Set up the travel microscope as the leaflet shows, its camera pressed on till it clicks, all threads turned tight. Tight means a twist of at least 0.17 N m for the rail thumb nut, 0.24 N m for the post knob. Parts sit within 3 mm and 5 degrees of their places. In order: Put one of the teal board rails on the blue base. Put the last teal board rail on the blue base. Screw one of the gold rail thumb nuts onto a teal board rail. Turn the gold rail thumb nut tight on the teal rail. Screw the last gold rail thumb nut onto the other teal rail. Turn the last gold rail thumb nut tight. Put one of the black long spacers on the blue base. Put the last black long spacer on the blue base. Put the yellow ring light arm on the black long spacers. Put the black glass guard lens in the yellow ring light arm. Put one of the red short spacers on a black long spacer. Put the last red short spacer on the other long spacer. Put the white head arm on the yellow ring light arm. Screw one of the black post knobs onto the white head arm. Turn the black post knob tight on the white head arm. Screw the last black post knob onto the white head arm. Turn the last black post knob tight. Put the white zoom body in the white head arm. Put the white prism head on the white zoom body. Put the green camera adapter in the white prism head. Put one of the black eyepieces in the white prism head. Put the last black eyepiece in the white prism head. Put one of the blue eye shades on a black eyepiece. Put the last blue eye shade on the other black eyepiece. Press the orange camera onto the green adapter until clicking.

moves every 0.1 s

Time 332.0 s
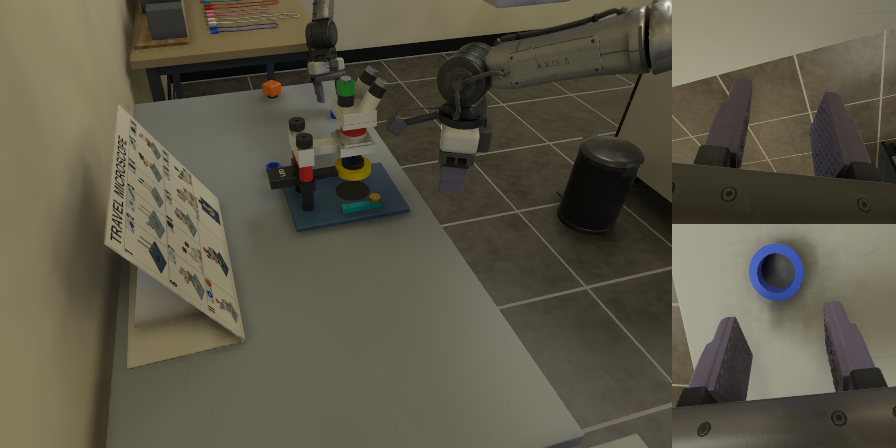C539 R497663597514595472410500456053e501557662 L549617423500600500519500598043e615536390

hold
hold
R502506495
R505512490
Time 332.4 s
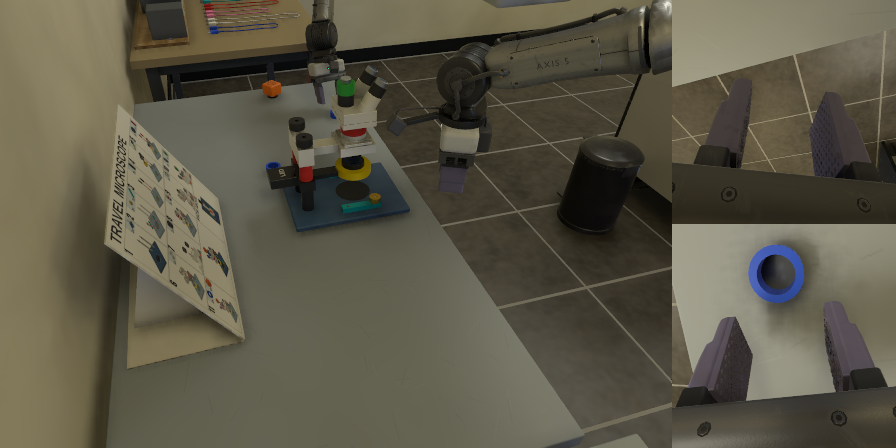C539 R497664596514595472410500456053e501558661 L549617423500600500519500598043e615536390

R507514484
R509512481
R508508482
R507505486
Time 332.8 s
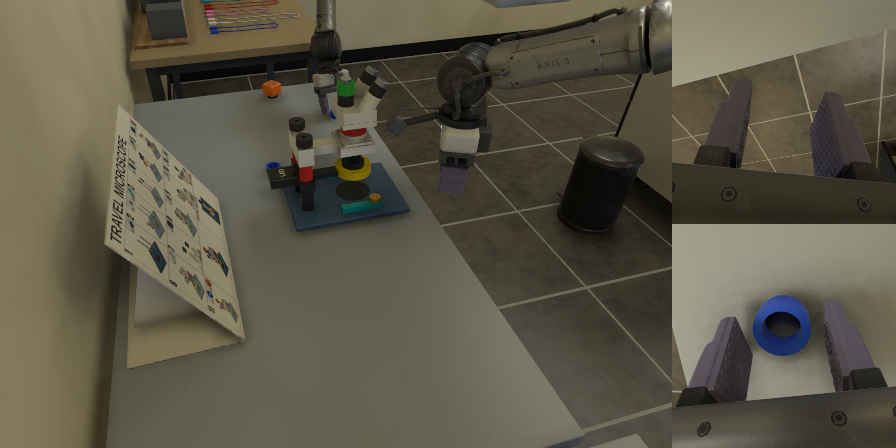C539 R500669588514595472410500456053e499564656 L549617423500600500519500598043e615536390

R504503492
hold
hold
hold
R500499500500500500494
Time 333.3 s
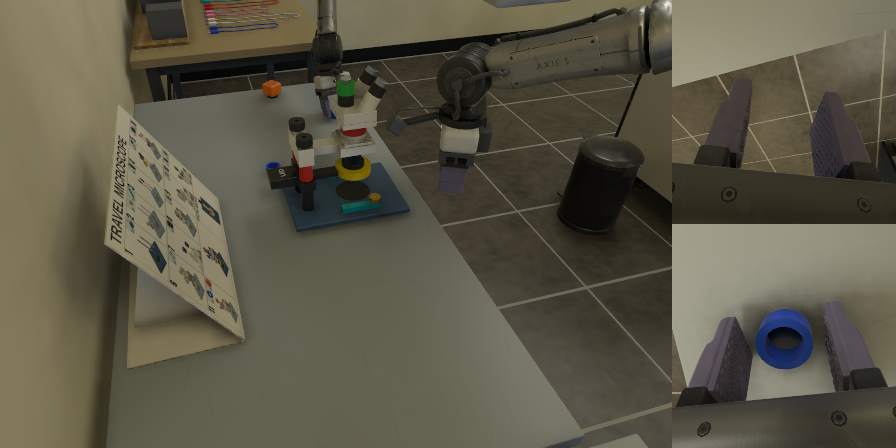C539 R501670587514595472410500456053e498565655 L549617423500600500519500598043e615536390

hold
hold
R500500500500500500494
hold
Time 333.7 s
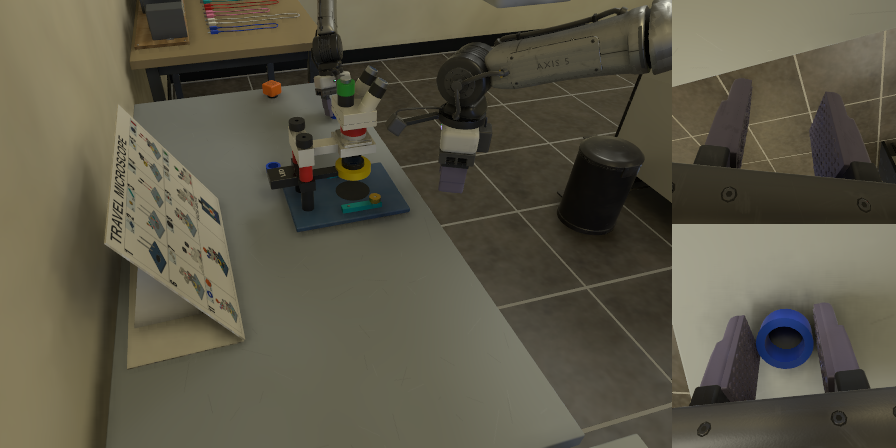C539 R501669587514595472410500456041e499565655 L549617423500600500519500598043e615536390

R500500500500500500494
hold
R500500500500500500494
hold
